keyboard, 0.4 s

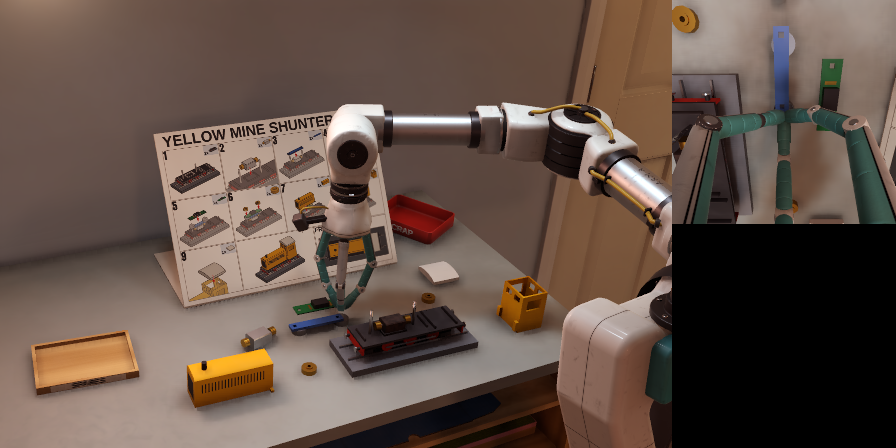R 55 837 1243, 0 100 0, 11 0 99, 0, tips 0 -5 199, 5 3 199, -5 3 200. Camera 878, 3 48 88, 100 -5 0

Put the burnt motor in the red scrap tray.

> d11 r20 s9 q4 thumb 0 -9 1 index 8 5 2 middle -7 5 1
